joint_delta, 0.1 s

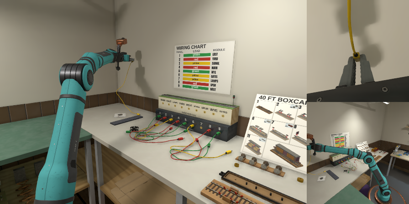R joints -10 25 58 -69 35 69, 1089 60 441, 92 -39 -11, 39 92 0, 11. Camera -335 -447 417, 95 22 -21, 22 -97 0

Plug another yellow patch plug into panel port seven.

R519472524507384487489
